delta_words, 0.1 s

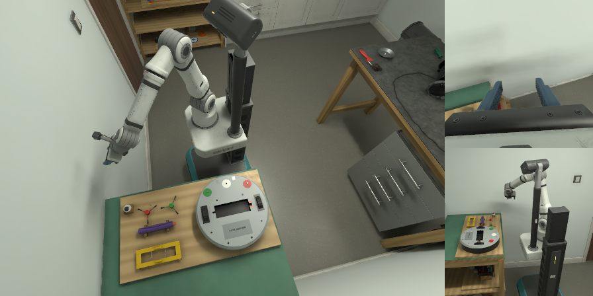R -507 844 429, -68 73 4, 0 -5 100, 60. Base. Camera 1930, -1 88 48, 100 1 0

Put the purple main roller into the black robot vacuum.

R right 33 down 9 near 49 ccw 1 tipright 3
